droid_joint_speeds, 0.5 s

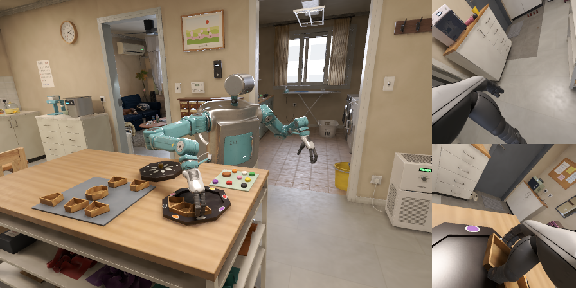R joints 95 71 -78 88 66 -63 36, 610 -479 886, -1 -1 -100, 97 -26 -1, 54, tips 15 10 124, 21 79 126, 4 79 125. L joints -18 47 40 144 58 -93 20, 332 387 815, -19 0 -98, -98 0 19, 96, tips 15 12 123, 21 -106 124, 4 -106 125. Torso joints 185. Base. Camera 1301 -771 1337, -85 46 -28, 48 87 -4

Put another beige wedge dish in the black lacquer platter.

[0.00, 0.00, 0.00, 0.00, 0.00, 0.00, 0.00, 0.36, -0.001, -0.038, 0.002, 0.001, 0.023, 0.001, 0.000, 0.020, 0.003, 0.00, 0.00, 0.00, 0.00, 0.00, 0.00, 0.00, 0.00, 0.000, 0.000, 0.000, 0.000, 0.000, 0.000, 0.000, 0.000, 0.000, 0.000, 0.000, 0.000, 0.000]
